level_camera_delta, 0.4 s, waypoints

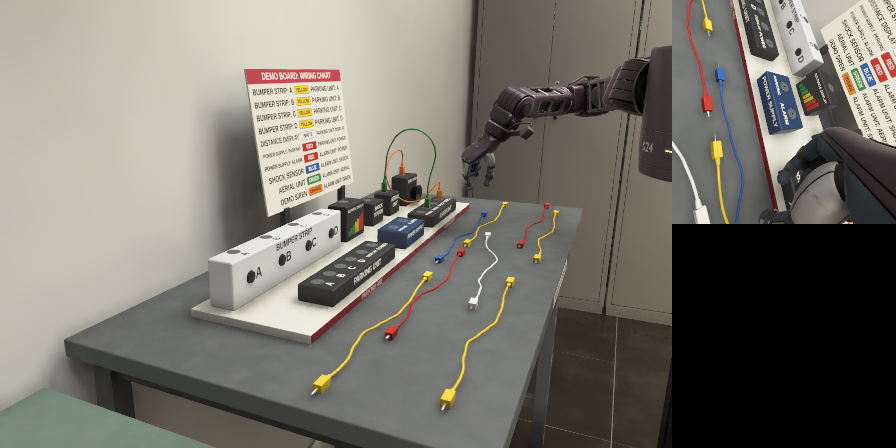R 338 258 1327, 13 97 21, -98 16 -13, 16, tips 13 20 104, 13 59 106, 6 36 62, -8 34 55, -18 33 50. Base. Camera 396, 0 26 97, 100 1 0

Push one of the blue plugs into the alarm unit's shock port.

R550523645543532513501t500500500i500500500m500500500r500500500l500500500 B500500500
